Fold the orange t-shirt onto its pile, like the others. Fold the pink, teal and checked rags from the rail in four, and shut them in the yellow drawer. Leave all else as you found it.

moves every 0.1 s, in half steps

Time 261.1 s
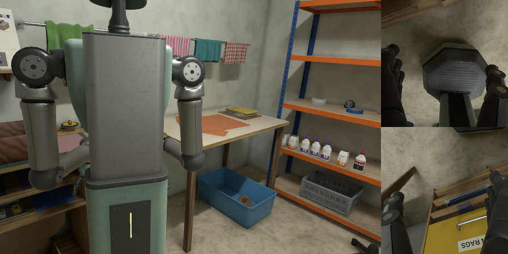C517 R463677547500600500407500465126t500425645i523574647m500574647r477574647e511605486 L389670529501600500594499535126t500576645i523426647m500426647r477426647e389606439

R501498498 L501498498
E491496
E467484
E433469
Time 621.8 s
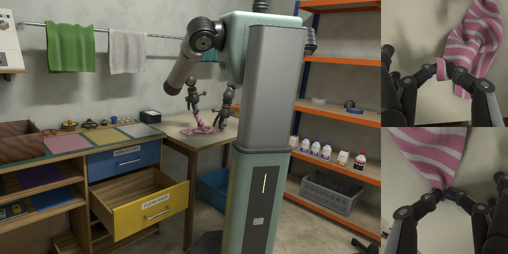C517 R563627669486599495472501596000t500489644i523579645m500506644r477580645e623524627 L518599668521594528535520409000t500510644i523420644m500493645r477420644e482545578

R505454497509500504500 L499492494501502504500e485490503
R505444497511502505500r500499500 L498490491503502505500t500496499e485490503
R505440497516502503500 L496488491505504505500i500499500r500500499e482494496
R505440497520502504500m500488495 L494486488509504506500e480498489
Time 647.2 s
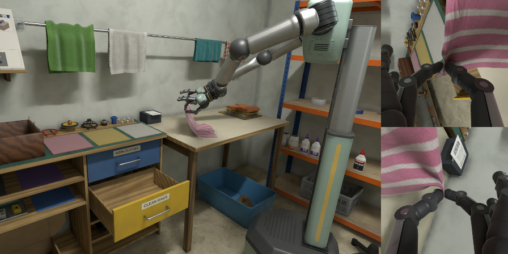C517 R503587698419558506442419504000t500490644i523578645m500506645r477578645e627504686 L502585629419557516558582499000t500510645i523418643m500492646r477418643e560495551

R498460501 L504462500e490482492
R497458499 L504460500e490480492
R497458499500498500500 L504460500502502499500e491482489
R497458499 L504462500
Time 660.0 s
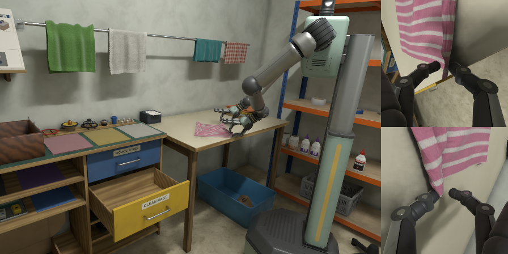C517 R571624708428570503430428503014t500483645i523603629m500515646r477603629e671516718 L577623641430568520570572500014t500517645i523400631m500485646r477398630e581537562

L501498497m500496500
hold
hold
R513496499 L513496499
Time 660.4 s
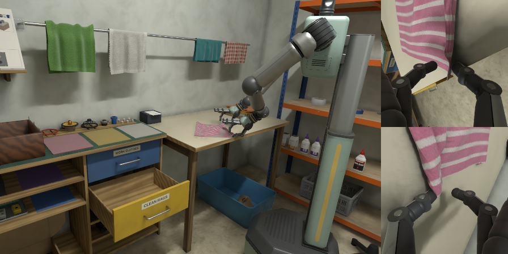C517 R571624708428570503430428503021t500480645i523602630m500519646r477603629e671516718 L578622641430568520570572500022t500521645i523399631m500481647r477398629e581537562

R524496500t500498500m500502500 L524494500t500502500m500498500
R536492501e518488510 L536492501
R539488500t500498500e521482512 L540490501
R526482499501498497500 L527482501500500496500
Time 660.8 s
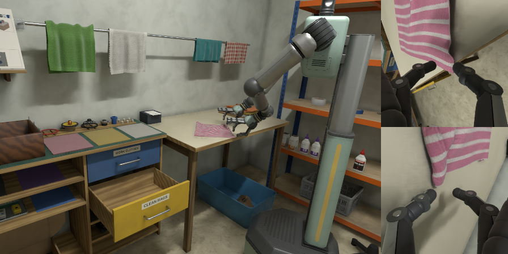C517 R578622709428570503430428503024t500478645i523602630m500520646r477603629e676513721 L584621642430568520570572501025t500522645i523399631m500479647r477398629e583539563

R508476494501498493500 L506476499500502491500
R491466489499498489500 L487470495499502489500
R481460487499498487500 L480466494501502488500
R474458486500498487500 L475462494501502488500
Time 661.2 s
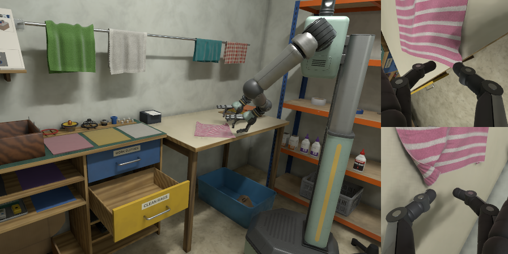C517 R577616707433575502426433502025t500478645i523602630m500521646r477603629e676508723 L583615641435573521575566500026t500522645i523399631m500479647r477398629e581540556

R471456485500498487500 L471458494501502488500
R470458483500498487500 L466460493501502488500
R469462486500498487500 L464464494501502488500
R470470487500498487500 L464472494500502487500
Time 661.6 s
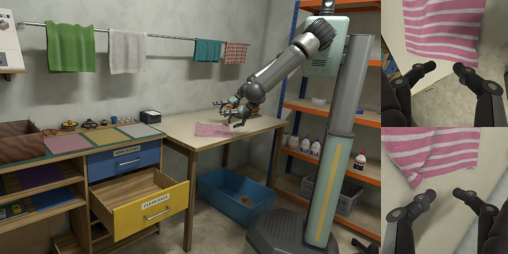C517 R570607704442581501419442501025t500478645i523602630m500521646r477603629e671503723 L575606641444580522581558498026t500522645i523399631m500479647r477398629e581542545

R471476489498500486500 L466478494500500485500
R471480489497500484500 L466480494501500482500e535528480
R472482491498498481500 L465482496501500482500e542528490
R468482493497498479500 L461484496499500483500e549530502
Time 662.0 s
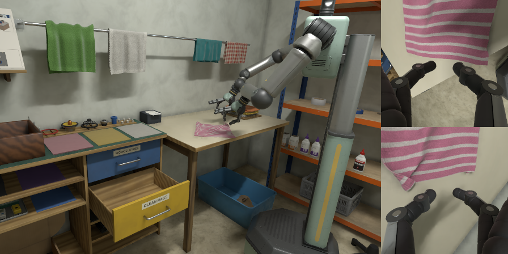C517 R563604703453588499412453501025t500478645i523602630m500521646r477603629e661501722 L567603640455587522588547498026t500522645i523399631m500479647r477398629e588548540

R469484494497500479500 L460486494498498481500e551530516
R469486494499500478500 L455486494500498480500
R470490496498498481500 L455488494501498482500
R468490497498498481500 L458490495499500483500
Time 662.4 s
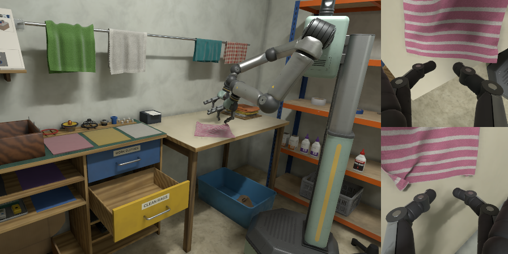C517 R556602702466594496406466501025t500478645i523602630m500521646r477603629e647498717 L558601639468592521594533498026t500522645i523399631m500479647r477398629e599554545

R472492497499500483500 L463492495498500486500
R476494496499500487500 L470496496499498487500
R485498496498500490500 L478496495500498491500
L489496496500500496500
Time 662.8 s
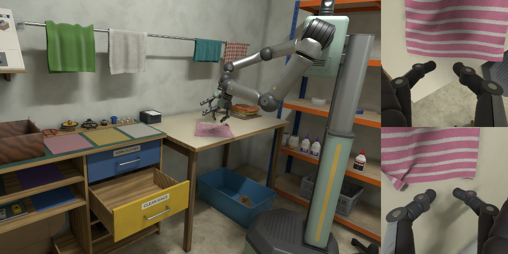C517 R551601702475597495403475502025t500478645i523602630m500521646r477603629e637498710 L552600638476595520597524498026t500522645i523399631m500479647r477398629e603554553

R499496498
hold
hold
hold
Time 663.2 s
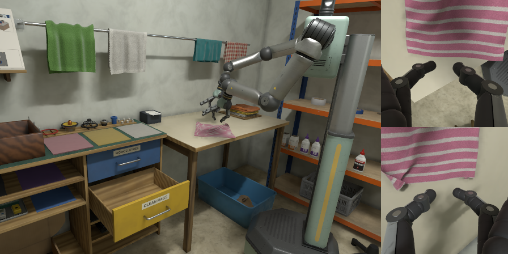C517 R552601702475597495403475502025t500478645i523602630m500521646r477603629e636498710 L552600639476595520597524498026t500522645i523399631m500479647r477398629e603554554

R501506497e491504495 L499508498e492506502
R501522497e491520495 L501524497e492522502
R501538497e493538494 L501538497e491536500
R501550497e492550493 L501548497e489540494
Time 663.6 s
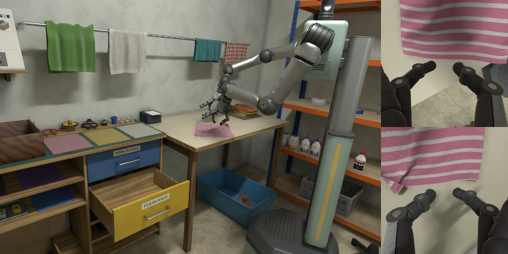C517 R551608702475597495403475502025t500478645i523602630m500521646r477603629e636501710 L552607639476595520597525498026t500522645i523399631m500479647r477398629e602558553

R501550497e492550493 L501550497e490540493
R503544497e495548494 L501544497e492538497
R503534497e496542495 L502536499e496538502
R504532498e494538496 L501532497e497538503
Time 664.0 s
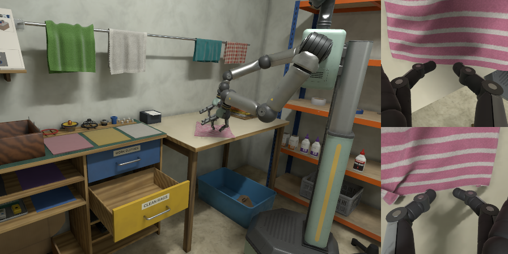C517 R552618702475597495403475502025t500478645i523602630m500521646r477603629e636511710 L552617639476595520597525498026t500522645i523399631m500479647r477398629e601567552

R502526499e495534498 L501526497e502540510
R501512497e495522498 L502512499e503526512
R501500497e494508496 L502502499e501508506
Re496502495
